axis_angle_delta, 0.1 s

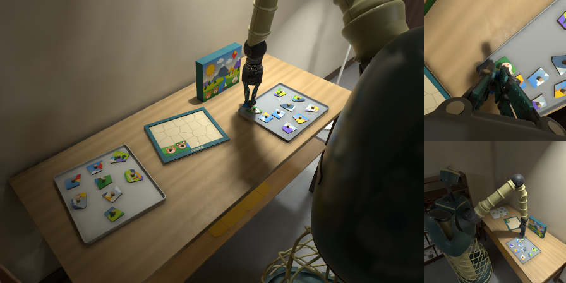R 437 -622 81, -1 -1 -100, -100 -7 1, 11. Base. Camera 307 462 859, 19 -69 -69, -96 -27 0

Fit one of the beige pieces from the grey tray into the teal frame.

position: 3.5 4.4 0.3; rotation: 0.08 -0.03 1.00 9.6; gripper: 0.0
base: 0.0 0.0 0.0
